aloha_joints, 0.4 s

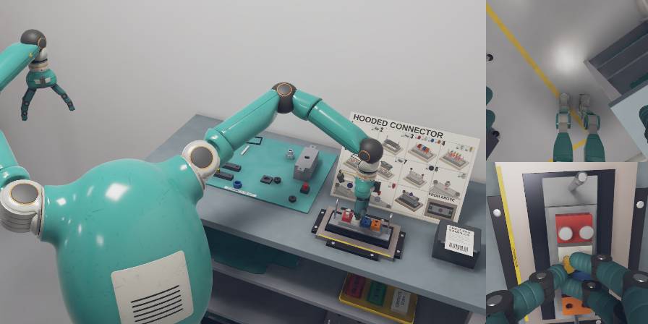R joints 151 96 71 90 69 72 73, -139 -677 87, 1 -5 -100, 63 -77 5, 0, tips 0 -8 145, 12 10 146, -12 1 143. L joints 128 45 -73 64 -72 109 -39, 552 98 273, 0 0 -100, 0 -100 0, 126, tips 0 75 145, 12 -74 147, -12 -74 147. Torso joints 435. Base. Camera -999 208 1031, 73 -40 -55, -46 -89 4
[2.240, 0.786, -1.281, 1.114, -1.264, 1.894, -0.687, 1.00, 0.000, 0.075, 0.145, 0.012, -0.074, 0.147, -0.012, -0.074, 0.147, 2.627, 1.673, 1.248, 1.571, 1.200, 1.263, 1.268, 0.00, 0.000, -0.008, 0.145, 0.012, 0.010, 0.146, -0.012, 0.001, 0.143, 0.435, 0.000, 0.000, 0.000]

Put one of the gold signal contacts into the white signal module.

[2.240, 0.787, -1.281, 1.114, -1.264, 1.894, -0.687, 1.00, 0.000, 0.075, 0.145, 0.012, -0.074, 0.147, -0.012, -0.074, 0.147, 2.623, 1.672, 1.240, 1.561, 1.191, 1.282, 1.277, 0.05, 0.000, -0.014, 0.145, 0.012, 0.015, 0.146, -0.012, 0.007, 0.144, 0.435, 0.000, 0.000, 0.000]
